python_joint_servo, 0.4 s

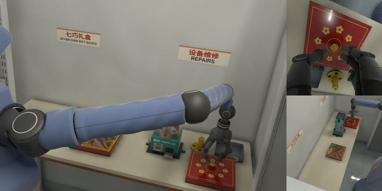R joints 119 60 -137 69 -76 23 -20, 761 -775 105, -2 5 -100, -42 91 6, 40, tips 0 -32 177, 15 31 178, -15 30 178. Torso joints 645. Base. Camera -619 -936 1012, 84 36 -41, 42 -90 8
arm.servo_j([2.085, 1.055, -2.398, 1.196, -1.325, 0.409, -0.351])
arm.gripper.move(0.040)
arm.move_thumb(0.000, -0.032, 0.177)
arm.move_index(0.015, 0.031, 0.178)
arm.move_middle(-0.015, 0.030, 0.178)
torso.move(0.645)
base.move(0.000, 0.000, 0.000)

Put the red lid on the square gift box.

arm.servo_j([2.080, 1.052, -2.399, 1.197, -1.316, 0.395, -0.352])
base.move(0.000, 0.000, 0.001)
